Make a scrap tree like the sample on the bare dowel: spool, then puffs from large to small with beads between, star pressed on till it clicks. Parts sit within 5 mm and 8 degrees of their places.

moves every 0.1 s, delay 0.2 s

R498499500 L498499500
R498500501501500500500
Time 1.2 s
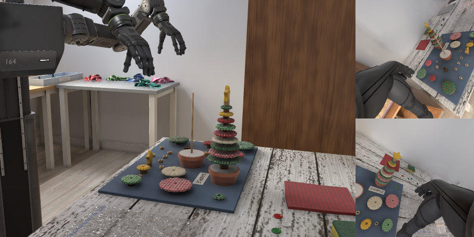C512 R478521503500600500576500435081t513490603i518589604m503590605r489590602l476588586e391462486 L495513612500600500424500565080t513510603i518411604m503410605r489410602l476412586e437502680

R497504504507502499500
R494510510516506498500e497507492
R490517517529512498500e493512485
R487519524541518498500e489517479
R485517530554526499500e485524473
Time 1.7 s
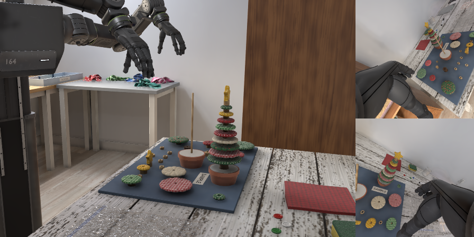C512 R477522505501600508574505433081t513490603i518589604m503590605r489590602l476588586e391463485 L495513612500600500424500565080t513510603i518411604m503410605r489410602l476412586e437502680

R485511534565534501500e479531468
R485500531575543504500e473535465
R487488522583552510500e465540463
R490478505590559516500e459542464
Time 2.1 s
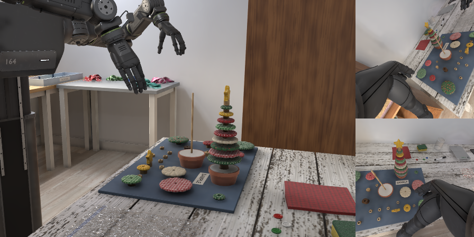C512 R473528516511579561554546430081t513490603i518589604m503590605r489590602l476588586e386470476 L495513612500600500424500565080t513510603i518411604m503410605r489410602l476412586e437502680

R493473483596564524500e452547466
R492476457601566531500e446550469
R488487433604567536500e441550475
R479504415606566540500e436545481
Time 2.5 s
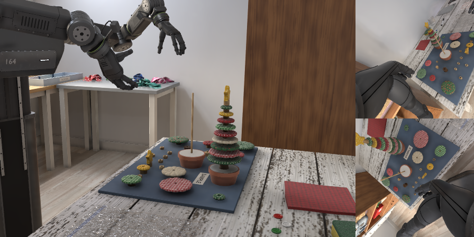C512 R471520521559501580507599493081t513490603i518589604m503590605r489590602l476588586e373483463 L495513611500600500424500565080t513510603i518411604m503410605r489410602l476412586e437502680

R467525406607565541500
R453544407606563541500
R439559417602561539500
R428567433596559536500
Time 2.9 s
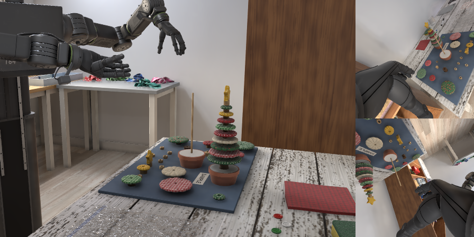C512 R468519492600494493509536593081t513490603i518589604m503590605r489590602l476588586e351498455 L495513611500600500424500565080t513510603i518411604m503410605r489410602l476412586e437502680

R420569452589557534500
R418565470580554531500
R420556485570549528500
R426546496559544525500
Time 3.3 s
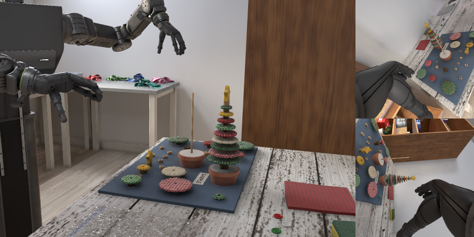C512 R444543465563570468575456550081t513490603i518589604m503590605r489590602l476588586e328506455 L495513611500600500424500565080t513510603i518411604m503410605r489410602l476412586e437502680

R436535503548538522500e465496511
R448526507538530519500e472498510
R461517508527522514500e482496507
R476510506517514509500e489496504
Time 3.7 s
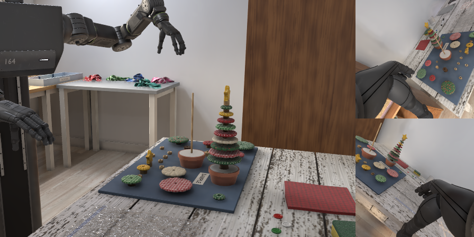C512 R417562462527596510593477472081t513490603i518589604m503590605r489590602l476588586e312506459 L495513611500600500424500565080t513510603i518411604m503410605r489410602l476412586e437502680

R488504504508507505500e495499502
Re499499500
R498500501
hold
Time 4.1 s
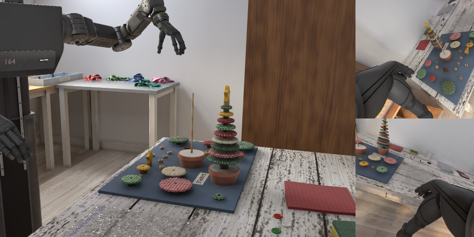C512 R407566465518594529586499449081t513490603i518589604m503590605r489590602l476588586e306505461 L495513611500600500424500565080t513510603i518411604m503410605r489410602l476412586e437502680

hold
hold
L499500500
L500502498499500500500
L501505495498500501500
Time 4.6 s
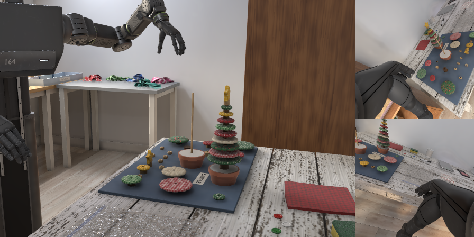C512 R407566465517594529586500449081t513490603i518589604m503590605r489590602l476588586e306505461 L495513611500600500424500565080t513510603i518411604m503410605r489410602l476412586e437502680

L501508492497500502500e504506497
L502511489496500502500e506510495
L502513485495500503500e507513495
L503516481494500503500e509512493
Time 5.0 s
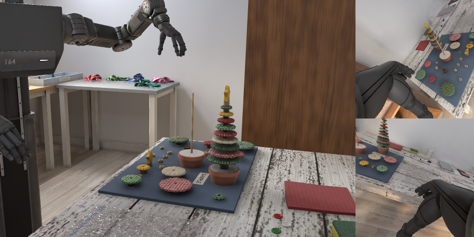C512 R407566465517594529586500449081t513490603i518589604m503590605r489590602l476588586e306505461 L495514610499600498424500565080t513510603i518411604m503410605r489410602l476412586e437503680

L502519477493500504500e510515491
L501520473492501504500e511514490
L500522469492501505500e512515489
L499523465492502505500e514513488
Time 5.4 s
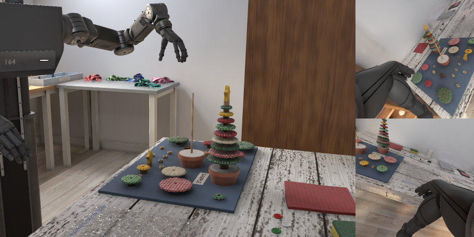C512 R407566465517594529586500449081t513490603i518589604m503590605r489590602l476588586e306505461 L497520603495599491424502565080t513510603i518411604m503410605r489410602l476412586e441507677

L498523462492502505500e516514485
L496523459492503504500e517514483
L494523457492503504500e517513482
L491523456493503504500e518511481
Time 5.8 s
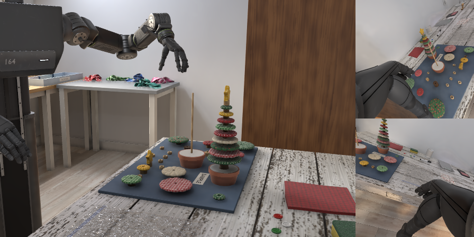C512 R407566465517594529586500449081t513490603i518589604m503590605r489590602l476588586e306505461 L497528591489598483425503566080t513510603i518411604m503410605r489410602l476412586e446512673

L489523456494504504500e518508482
L487523457495504504500e519506481
L486522459495504503500e518504481
L485522462496504503500e517502482
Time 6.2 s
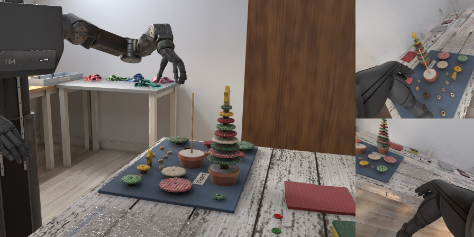C512 R407566465517594529586500449081t513490603i518589604m503590605r489590602l476588586e306504461 L495537575483595476428504569080t513510603i518411604m503410605r489410602l476412586e453515667

L484521466497504502500e516499482
L484521470498504502500e515496485
L484521475499504501500e514494486
L486522480499504501500e513491487
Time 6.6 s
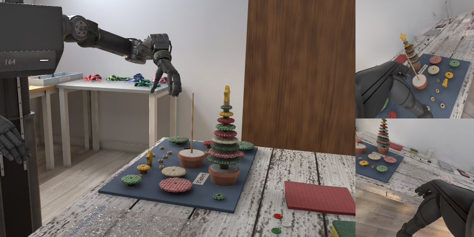C512 R407566465517594529586500449081t513490603i518589604m503590605r489590602l476588586e306504461 L490545561478594473431504572080t513510603i518411604m503410605r489410602l476412586e459516660

L487521484500503501500e512489489
L489520489500502501500e511487490
L490519493501502501500e509489492
L492519497e507489495
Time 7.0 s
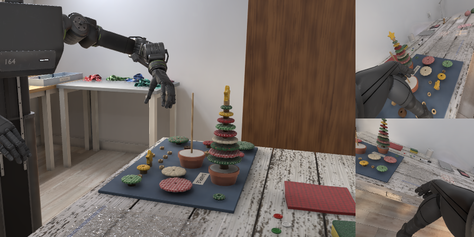C512 R407566465517594529586500449081t513490603i518589604m503590605r489590602l476588586e306504461 L486552553475593474435504576080t513510603i518411604m503410605r489410602l476412586e464513655

L493517499501501500500e506490495
L495516502501501500500e505490496
L496514503502501500500e505491496
L497512504e504492497
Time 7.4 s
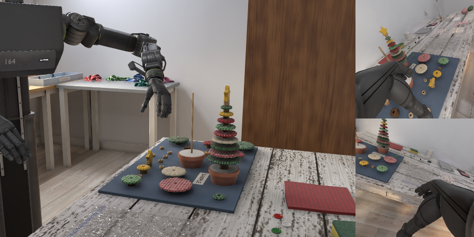C512 R407566465517594529586500449081t513490603i518589604m503590605r489590602l476588586e306504461 L483559550474593475436502577080t513510603i518411604m503410605r489410602l476412586e467509653

L497510504e503493498
L498508505501500500500e502494498
L498506504e501497499
L499504503e501498499
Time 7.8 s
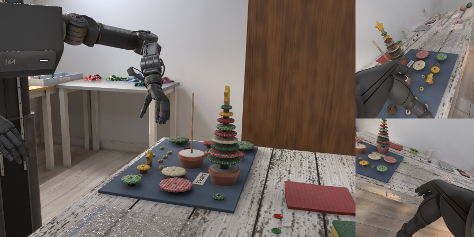C512 R407566465517594529586500449081t513490603i518589604m503590605r489590602l476588586e306505461 L482564551474594477437501577080t513510603i518411604m503410605r489410602l476412586e468506652

L499502502
hold
hold
hold
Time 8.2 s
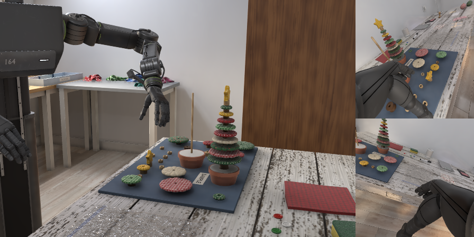C512 R407566465517594529586500449081t513490603i518589604m503590605r489590602l476588586e306504461 L481566553473594478437500577080t513510603i518411604m503410605r489410602l476412586e468505652

hold
hold
L499499501
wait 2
B501500502
B506501512
B513503528
B521506544
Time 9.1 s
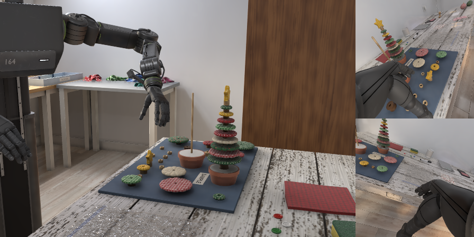C512 R407566465517594529586500450081t513490603i518589604m503590605r489590602l476588586e307504460 L482566553474594478436500577080t513510603i518411604m503410605r489410602l476412586e468504653

B527508556
L502501501 B531509565
B533509570
B532509569
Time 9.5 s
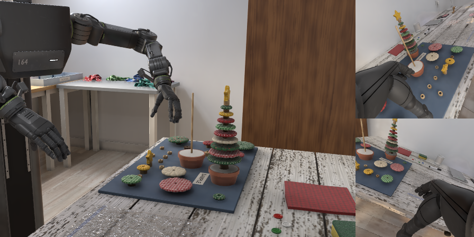C512 R432566469513594532593500462081t513490603i518589604m503590605r489590602l476588586e329505452 L494566567477594475426500567080t513510603i518411604m503410605r489410602l476412586e467505662

B530508564
B526507555
B520505543
B512504527
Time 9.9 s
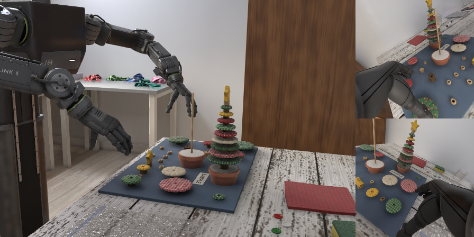C512 R466566481506594534598500481081t513490603i518589604m503590605r489590602l476588586e368504443 L507566588482594470414500551080t513510603i518411604m503410605r489410602l476412586e461504677

hold
hold
hold
hold
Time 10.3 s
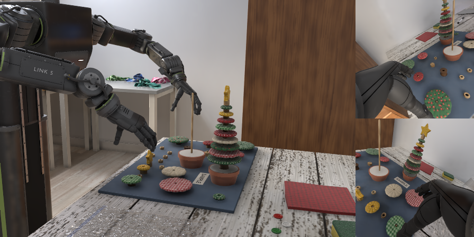C512 R477566487504594534599500488081t513490603i518589604m503590605r489590602l476588586e386504442 L510566597484594469411500546080t513510603i518411604m503410605r489410602l476412586e458504683

hold
hold
hold
hold
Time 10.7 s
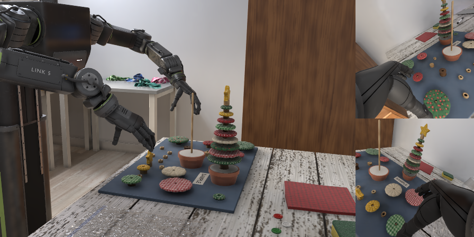C512 R476566486504594534599500488081t513490603i518589604m503590605r489590602l476588586e386505442 L510566596484594469411500546080t513510603i518411604m503410605r489410602l476412586e458505683

hold
hold
hold
Lt500501500i500498500
Lt500507497i500492496m500495498r500498499
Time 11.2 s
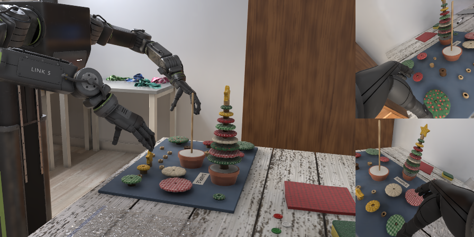C512 R476566486504594534599500488081t513490603i518589604m503590605r489590602l476588586e386504442 L510566596484594469411500546080t513510603i518411604m503410605r489410602l476412586e458504683

Lt500514493i500488493m500490494r500492496l499496497
Lt499517489i500483489m500482489r500486492l499491493
Lt499514489i500484489m500487491r500485490l498485486
Li500488490m500491493l499487488
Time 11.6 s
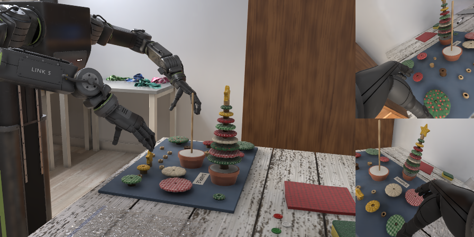C512 R476566486504594534599500488081t513490603i518589604m503590605r489590602l476588586e386504442 L510566596484594469411500546080t513517601i518407602m503406603r489407601l476412585e458504683

Lt500504496i500492493m500494495r500494495l499491491
Lt501502498i500498496r500495495
Li500498497l499497497
Ll499497496
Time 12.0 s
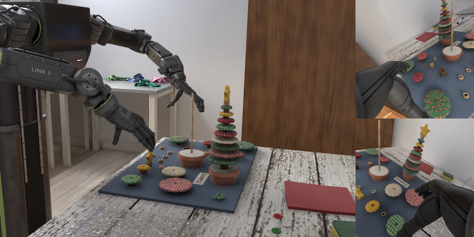C512 R476566486504594534599500488081t513490603i518589604m503590605r489590602l476588586e386504442 L510566596484594469411500546080t512530590i518391592m503392593r489393591l475399575e458504683

Ri501500500r500491501l500498501 Li500499499l499497496
Rm501500500r500464495l502480506
Ri502500500m502500500r502446473l505455497
Rr502456456l506448474
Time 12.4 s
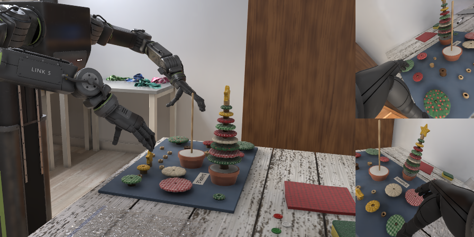C512 R476566486504594534599500488081t513490603i518589604m503590605r489590602l476588586e386504442 L510566596484594469411500546080t513531589i518390590m503389591r489389588l475397572e458504683

Rr502479460l504466460
hold
Rl500500487
Ri500499500m500499500r500500497l500501495 Li500501501m500502501r500500501l500500501
